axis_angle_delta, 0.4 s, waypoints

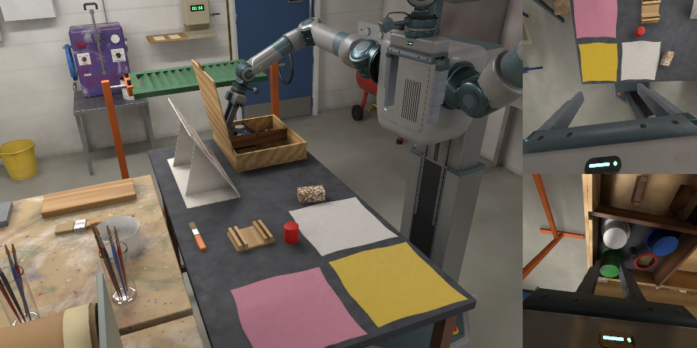R 456 -722 74, 43 -4 -90, 11 99 0, 43. L 370 272 441, 0 0 -100, 0 -100 0, 128. Base. Camera 1091 976 791, -38 -80 -47, -89 45 -4

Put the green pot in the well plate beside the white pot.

right position: 0.0 0.0 -0.4; gripper: 3.3
left position: 0.0 0.0 0.0
base: 0.0 0.0 0.0
